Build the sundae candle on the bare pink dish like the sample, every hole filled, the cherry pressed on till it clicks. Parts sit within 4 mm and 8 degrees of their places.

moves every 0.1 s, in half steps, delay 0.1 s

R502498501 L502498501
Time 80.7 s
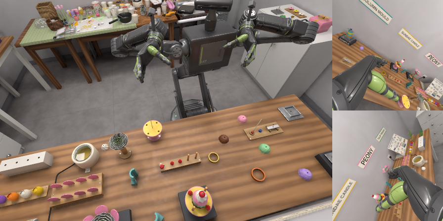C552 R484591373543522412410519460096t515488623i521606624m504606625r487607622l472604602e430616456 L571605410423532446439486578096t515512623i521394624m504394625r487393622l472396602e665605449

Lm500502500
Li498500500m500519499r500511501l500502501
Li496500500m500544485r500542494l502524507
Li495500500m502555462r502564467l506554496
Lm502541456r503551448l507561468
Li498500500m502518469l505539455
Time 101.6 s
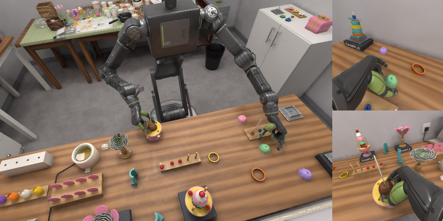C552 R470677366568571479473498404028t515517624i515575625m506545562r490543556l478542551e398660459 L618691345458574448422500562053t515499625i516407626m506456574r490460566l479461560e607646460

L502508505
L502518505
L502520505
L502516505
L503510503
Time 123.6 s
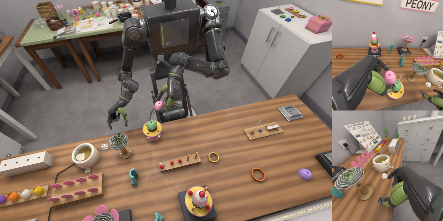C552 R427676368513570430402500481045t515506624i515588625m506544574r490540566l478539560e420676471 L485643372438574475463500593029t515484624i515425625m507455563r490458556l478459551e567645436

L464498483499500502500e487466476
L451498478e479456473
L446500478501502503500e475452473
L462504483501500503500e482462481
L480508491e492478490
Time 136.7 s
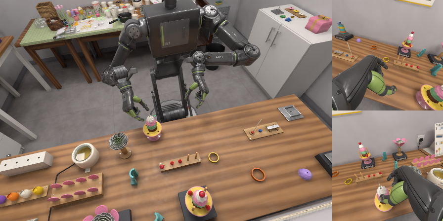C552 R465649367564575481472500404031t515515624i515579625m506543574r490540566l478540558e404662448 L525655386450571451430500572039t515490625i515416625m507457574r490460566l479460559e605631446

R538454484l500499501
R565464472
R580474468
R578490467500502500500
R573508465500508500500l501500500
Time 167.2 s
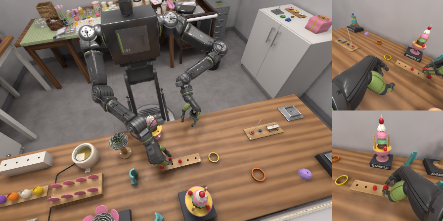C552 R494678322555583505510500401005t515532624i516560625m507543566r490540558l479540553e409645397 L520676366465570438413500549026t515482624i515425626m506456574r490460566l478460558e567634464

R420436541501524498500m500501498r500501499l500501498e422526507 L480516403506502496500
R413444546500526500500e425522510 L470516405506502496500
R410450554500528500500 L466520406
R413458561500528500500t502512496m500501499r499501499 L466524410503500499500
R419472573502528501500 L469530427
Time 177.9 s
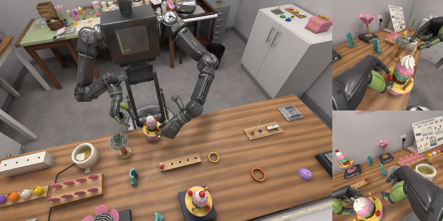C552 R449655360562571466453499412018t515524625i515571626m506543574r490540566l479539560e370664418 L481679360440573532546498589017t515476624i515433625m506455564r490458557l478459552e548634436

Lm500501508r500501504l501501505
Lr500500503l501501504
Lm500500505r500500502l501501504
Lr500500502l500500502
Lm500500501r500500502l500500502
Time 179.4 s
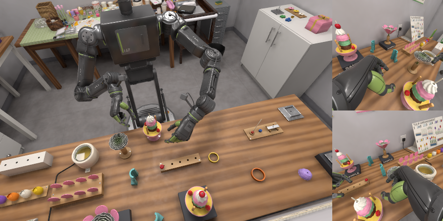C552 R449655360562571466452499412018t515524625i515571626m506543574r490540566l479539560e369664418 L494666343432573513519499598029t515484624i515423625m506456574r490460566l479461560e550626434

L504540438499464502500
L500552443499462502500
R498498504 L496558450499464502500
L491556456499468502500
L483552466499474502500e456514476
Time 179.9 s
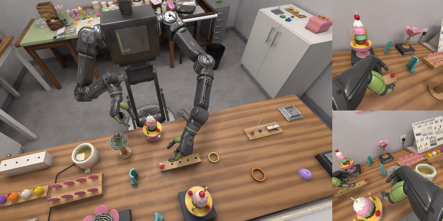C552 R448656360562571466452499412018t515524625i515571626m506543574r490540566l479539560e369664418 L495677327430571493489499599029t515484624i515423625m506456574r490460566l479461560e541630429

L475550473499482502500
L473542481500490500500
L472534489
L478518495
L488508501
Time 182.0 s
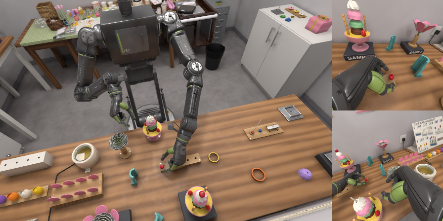C552 R448656360562571466452499412018t515524625i515571626m506543574r490540566l479539560e369664418 L488690319432571483475499597025t515481624i515426626m506456574r490460566l479461560e528635423

L487508499t500488500i501512500
L493502501t501496499i501505499
Lt501491497i502509497m500500498r500499498l500500498
L498498504t500496499i500505499m499500500r500499500l501500500
Lt500490498i501510498m500500498r500500498l500500498
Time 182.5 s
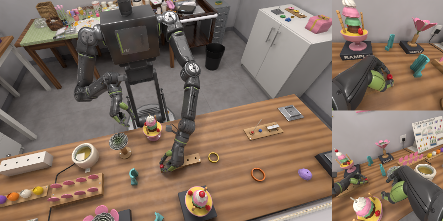C552 R448656360562571466452499412018t515524625i515571626m506543574r490540566l479539560e369664418 L486692318432571483475499597007t515469624i516439625m506456573r490460565l479461559e524636422

Lt501484495i502516495m500500497r500500497l501500497
Lt501483494i503517494
Lt501482494m500500497r500500497
Lt501483495m500500497r500500497l500500498
L500494504m500500497l500500498
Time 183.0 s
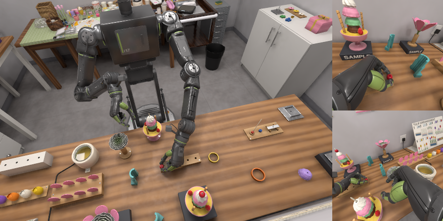C552 R448656360562571466453499412018t515524625i515571626m506543574r490540566l479539560e369664418 L486692318432571483475499597006t515468624i516440625m506456570r490460562l479461556e524636422

L500482504m500500497r500500497l500499498
L500466504
L501450513498504499500m500500497r500499498l500499498
L501436527500510500500
L504428546500518500500e565462516
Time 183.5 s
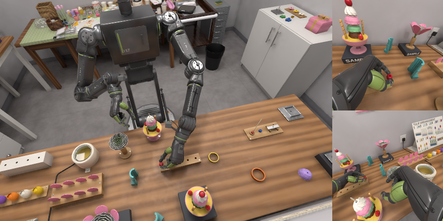C552 R448656360562571466453500412018t515524625i515571626m506543574r490540566l479539560e369664418 L486685320431571484477500597006t515468624i516440625m506456565r490459558l479460553e529633423

L503424561500528500500t502484495m500499498r499499499l500499499
L503424572500534500500
L501422575499536502500
L499424579500536500500r500499499
L498424578500538500500
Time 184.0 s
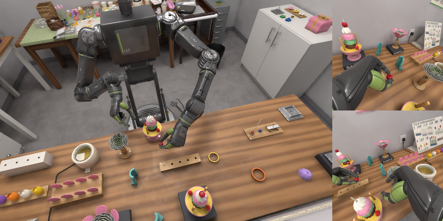C552 R448656360562571466453499412018t515524625i515571626m506543574r490540566l479539560e369665418 L487665337430571502503500600006t515468624i516440625m507455563r490458557l478459551e547625430

L494424576500538500500e531476523
L492426575501536503500e527474519
L487430573501534503500
L478440567500528500500
L473458549500518500500
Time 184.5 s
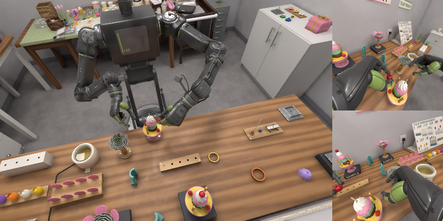C552 R448656360562571466453499412018t515524625i515571626m506543574r490540566l479539560e369665418 L485647357433571524533499594006t515468624i516440625m507455563r490458556l478459551e556618437

L474476534
L484490517
L493494506500502500500
hold
L499498502
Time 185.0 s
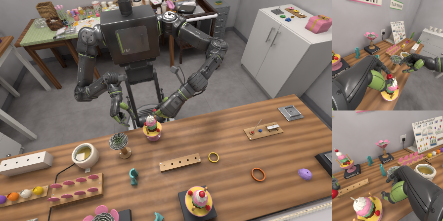C552 R448656360562571466453499412018t515524625i515571626m506543574r490540566l479539560e369665418 L481642363435571528539499592006t515468624i516440625m507455563r490458556l478459551e558616439

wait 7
L497498501
hold
hold
hold
L481498507498500499500
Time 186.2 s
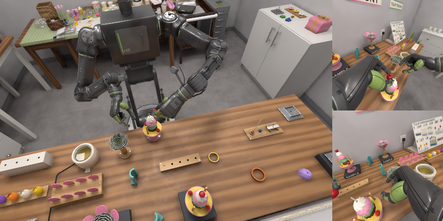C552 R448656360562571466453499412018t515524625i515571626m506543574r490540566l479539560e369665418 L481642363435571528539499592006t515468624i516440625m507455563r490458556l478459551e558616438

L464500512496500500500
L459502512496500500500
L467506509
L481510507498500499500
L491514505
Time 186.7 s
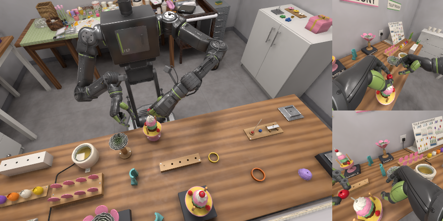C552 R448656360562571466452499412018t515524625i515571626m506543574r490540566l479539560e369665418 L474643365435571526539501592006t515468624i516440625m507455563r490458556l478459551e557617437

L498516504
L499518502e498504499
L499522502
L499524502
L499526502
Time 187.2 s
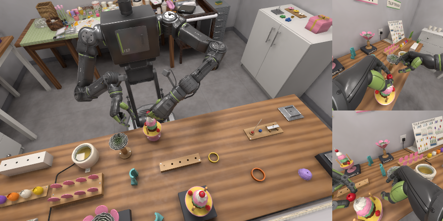C552 R448656360562571466452499412018t515524625i515571626m506543574r490540566l479539560e369664418 L473648365435572526539502592006t515468624i516440625m507455563r490458556l478459551e556618438

L499520502
L499510502
hold
hold
R498494486 Lt501488497i502512496
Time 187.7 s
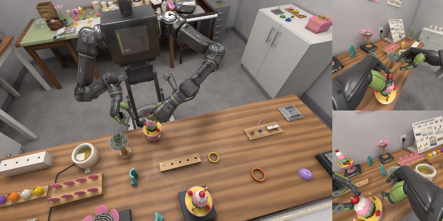C552 R448656360562571466453499412018t515524625i515571626m506543574r490540566l479539560e369664418 L473653365435572526539502592006t516468624i516440625m507455563r490458556l478459551e556621438

R494488469 Lt500496499i500504499
R488482449500498500500 Lt500501500i500499500
R483480435500496500500 Lt500503500i500497500
R476478432e485470471 L497496503496502494500t500505500i500495500
R471478438500498500500 L497494503494506489500t499510500i499489500m500502503r500501502l500501501
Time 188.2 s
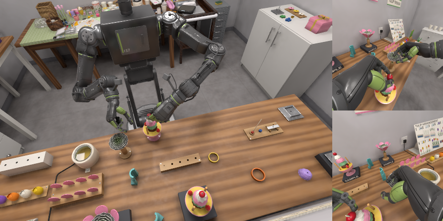C552 R446653350562571467454500411018t515524625i515571626m506543574r490540566l479539560e369661414 L473653365435572526539502592009t516471625i516438625m507455563r490458556l478459551e556621438

R474480455 L496490505490510482500t499508500m500501503r500502506l500502505
R480486471 L496490505486514478500t500504500i500494500m500501509r500500505l500501504
R491492487 L493490506485516476500t500501500i500499500m500501507r500501503l500501503
L493492506484516473500m500500506r500500502l501500502
L493490506482516472500m500500503r500500502
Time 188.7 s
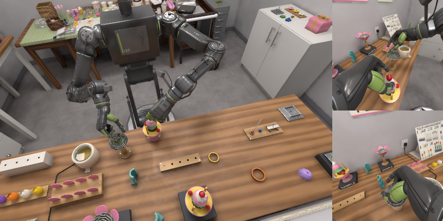C552 R441649339563571468455500411018t515524625i515571626m506543574r490540566l479539560e366656410 L472652365448582524547503588022t515479625i515427625m507457569r490459561l478460555e555616435

L494492504484516473500r500500502l501500502
L496494505484516473500r500500502l500500502
L493496506484518473500r500500502e486468483
L495498506485516476500r500500502l500500502
L496496505486514478500
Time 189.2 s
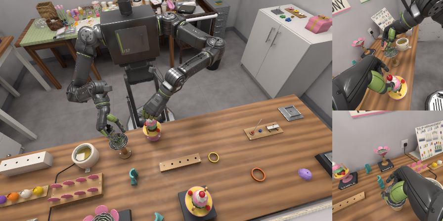C552 R441649338563571468455500411018t515524625i515571626m506543574r490540566l479539560e366656410 L472651366477596515562502578022t515479625i515428626m507457574r490459564l478460558e552608431

L496498505489510482500r500501501
L496498505493508486500
L499498502496504494500
hold
L501498503500500500500
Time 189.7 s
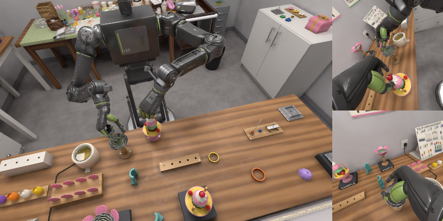C552 R441649338563571468455500411018t515524625i515571626m506543574r490540566l479539560e366656410 L471651366492599508569499572022t515479625i515428626m507457574r490460566l479461560e550604429

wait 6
R501498503
hold
hold
R501498503 L504496502t500494500i500505500
L506496501
L504496500i500506500
L502496501t500495500i500506500
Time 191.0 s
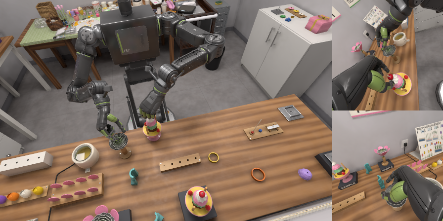C552 R441649338563571468455500411018t515524625i515571626m506543574r490540566l479539560e366656410 L472651365492599508569499572016t515475625i515431626m507457574r490460566l479461560e550604429

Lt500495500i500506500
Li501506500
Lt500496500i501506500
L501498503t500495500i501506500
Lt500495500i500501500
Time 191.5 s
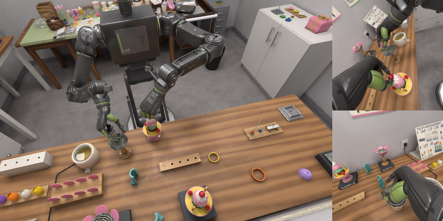C552 R441649338563571468455500411018t515524625i515571626m506543574r490540566l479539560e366656410 L472651365492599508569499572005t515468625i516439626m507457574r490460566l479461560e550604429

L501502503t500499499i500503499
L501508503t500493498i501510497m500500499r500500499l500500499
L501512503m500500498r500500498l500500498
L501514503t500492498i501510497
L503518503m500500498r500499498l501500498
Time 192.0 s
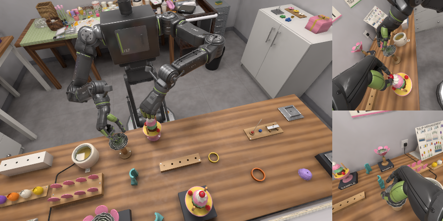C552 R441649339563571468455500411018t515524625i515571626m506543574r490540566l479539560e366656410 L472651365492599508569500572003t515467625i516441626m507457572r490460565l478460558e550604429

L503520503r500499498
L503522503
hold
hold
L501496503t500496499i501505499
L502494505t500499500i500501500
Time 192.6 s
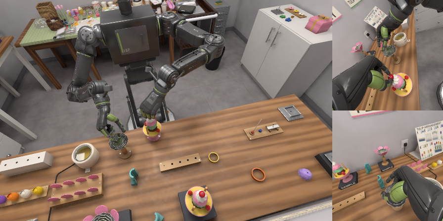C552 R441649339563571468455500411018t515524625i515571626m506543574r490540566l479539560e366656410 L472652365492599507569501572004t515468625i516441626m507457571r490459563l479460557e550605429

L502494505t500503500i500498500
L502488505t500505500i499495500
L503474503t500511500i499488499m500500501r500500501l500500501
L504460500t500509500i499488499m500500502r500500502l500500502
L512450497499498502500t500506500i500492500
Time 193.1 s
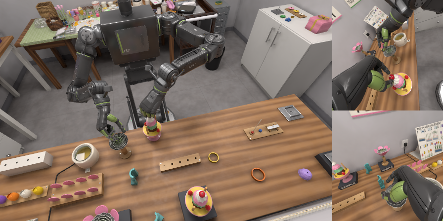C552 R441649338563571468455500411018t515524625i515571626m506543574r490540566l479539560e366656410 L472649365492599508569499572011t515472624i515436626m507457571r490459563l479460557e550603429

L521446492500494504500m499500502r500500502
L536454488504488511500l500500501
L549462483504482515500
L566470480505478518500t500499500e527498528
L579474476506474520500
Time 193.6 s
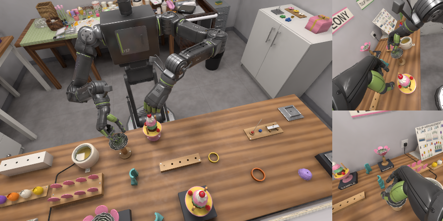C552 R441649338563571468455500411018t515524625i515571626m506543574r490540566l479539560e366656410 L478638362486599509564502577021t515478624i515428626m506457574r490459565l479461559e553600432

L585484473508472521500
L583492472508474521500
L578500474507476519500
L565504479504480515500
L549504483502488510500
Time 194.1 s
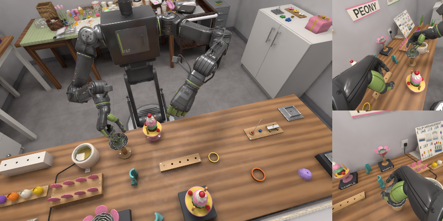C552 R441649339563571468455500411018t515524625i515571626m506543574r490540566l479539560e366657409 L499633355466593510543506590020t515477624i515428626m506457574r490459566l479461559e560603439

L536502488502494505500
L518500495
L504498500
L499498502
hold
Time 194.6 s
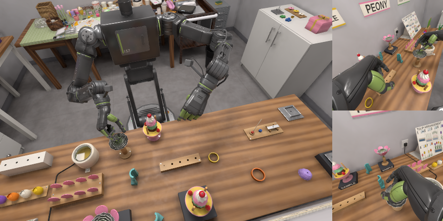C552 R441649339563571468455500411018t515524625i515571626m506543574r490540566l479539560e366657409 L509634351459591509535507593020t515477624i515428626m506457574r490459566l479461559e561605440

hold
hold
hold
hold
hold
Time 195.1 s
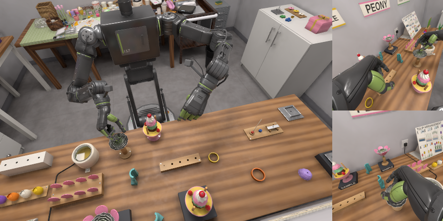C552 R441649339563571468455500411018t515524625i515571626m506543574r490540566l479539560e366657409 L509634351459591509535507593020t515477624i515428626m506457574r490459566l479461559e561605440

hold
hold
hold
hold
hold
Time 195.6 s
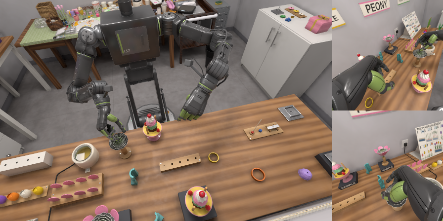C552 R441649339563571468455500411018t515524625i515571626m506543574r490540566l479539560e366657409 L509634351459591509535507593020t515477624i515428626m506457574r490459566l479461559e561605440

done
